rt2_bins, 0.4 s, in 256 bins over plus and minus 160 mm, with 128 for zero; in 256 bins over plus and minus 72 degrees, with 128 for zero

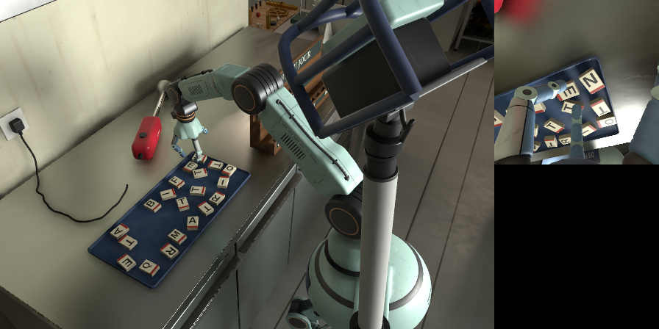R 540 -273 52, -1 0 -100, -92 -40 1, 100, tips 0 -26 146, 98 57 127, -30 17 147. Base. Camera 24 723 971, 22 -72 -66, -96 -29 -1

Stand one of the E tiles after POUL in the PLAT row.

0 125 128 121 128 128 128 75 128 128 128 128 128 128 128 128 128 128 128 128
